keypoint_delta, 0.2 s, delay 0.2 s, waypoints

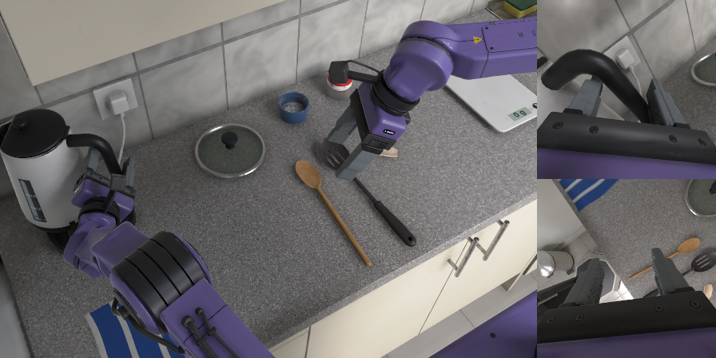R 119 672 580, -44 90 -4, -9 0 100, 66. L -291 805 685, -4 6 100, 76 65 -1, 60. Camera 992, 0 79 62, 100 0 0

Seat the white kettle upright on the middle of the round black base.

R503499498499501504499500495 L474521490514500495530501506
